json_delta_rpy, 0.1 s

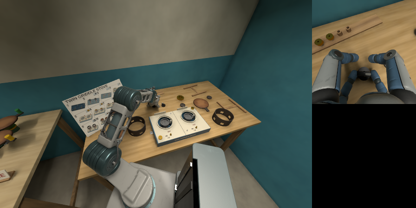R 148 -658 56, 9 -63 -77, -77 45 -46, 51, tips 0 -32 155, 29 0 154, 0 38 157, -38 0 157. Base. Head -77 42. Camera -41 82 724, 17 -72 -67, -97 -22 0

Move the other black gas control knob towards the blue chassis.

{"arm": {"position": {"x": 0.0, "y": 0.0, "z": -2.0}, "grip": 0.23}}
